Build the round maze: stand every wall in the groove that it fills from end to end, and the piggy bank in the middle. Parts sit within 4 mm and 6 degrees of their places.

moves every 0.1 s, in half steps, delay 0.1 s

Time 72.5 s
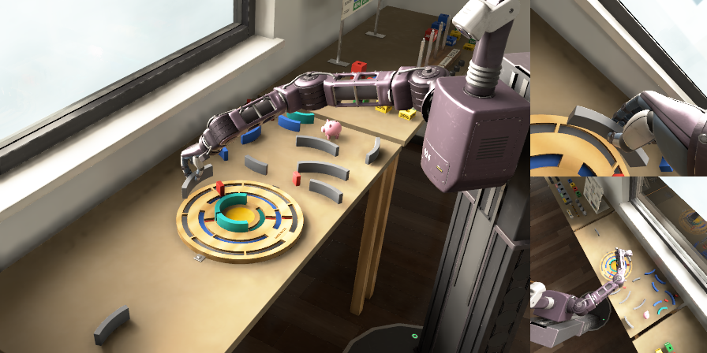C534 R459737598499600501415499553009t512526604i520547606m505548605r491533553l484530550e539678615

hold
hold
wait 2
R504498501
hold
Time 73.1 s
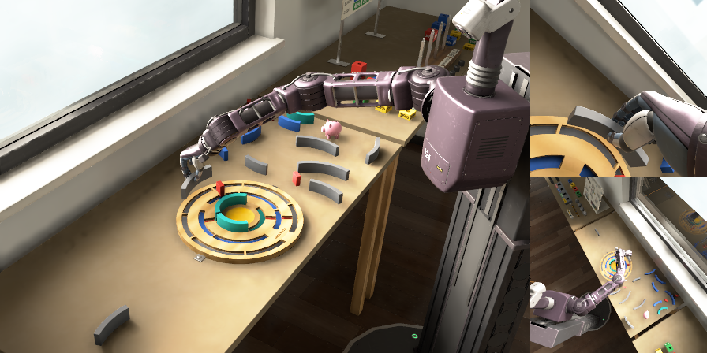C534 R458737598499600501415499553009t512526604i520547606m505548605r491533553l484530550e539679616

R504498501
hold
hold
hold
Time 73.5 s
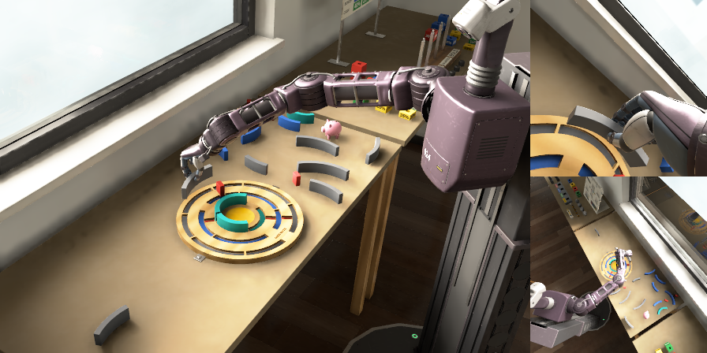C534 R459737598499600501415499553009t512526604i520547606m505548605r491533553l484530550e539679616

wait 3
R503510497499500502500
R503526497
R503542499
R503548499
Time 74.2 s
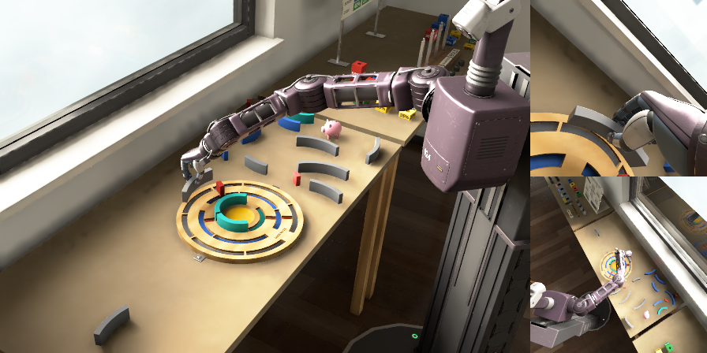C534 R459743598498600500415498553009t512526604i520547606m505548605r491533553l484530550e539681615

R503540499
R503526499
R503516499
R503514499
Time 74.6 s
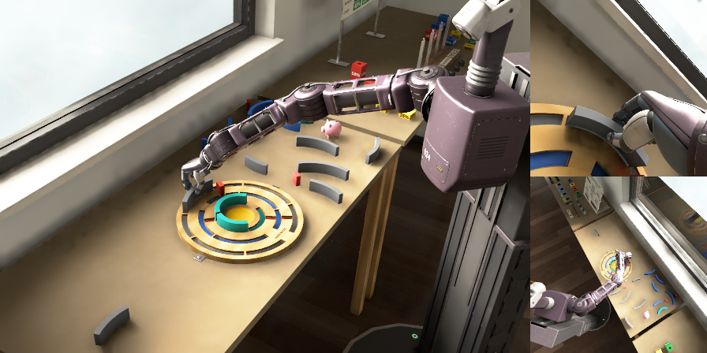C534 R459750598498600500415498553009t512526604i520547606m505548605r491533553l484530550e539685612

R503508499
hold
R503500499
hold
hold
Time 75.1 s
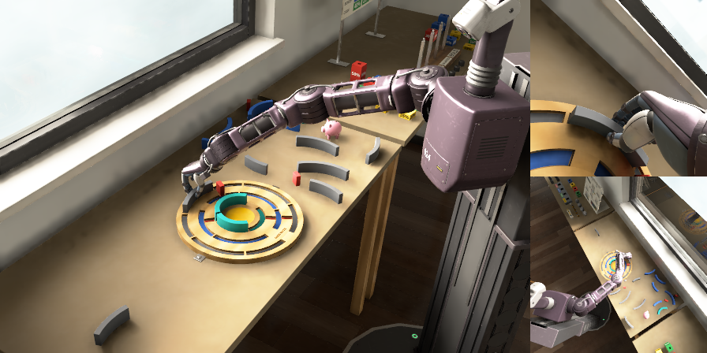C534 R459751598498600500415498553010t512526604i520548606m506549605r491533553l484530550e539686611

Rt501511497i499494498m500495498
R503500499t500504499i500498499m500498499
Rt500499500i500501500m500501500
R503494499t500497500i500503500m500503500
R503470499t500495500i500505500m500505500
R502448501t500491500i500512500m500510500r500500501l499501500
R512456513500504500500t500495500i500510500r500500502
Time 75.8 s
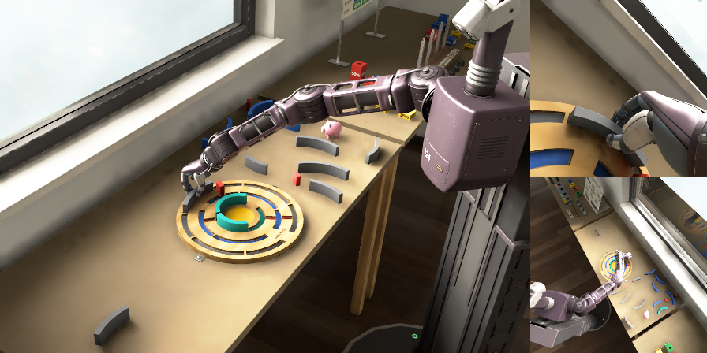C534 R459747598498600500415498553018t512522604i520552606m506553605r491533553l484530550e539683614

R524478532498510499500t500499500i500506500m500505500e513482541
R541490557498518499500l500501500
R555490578500522500500r500500501l500501500
R563488589500524500500l500501500
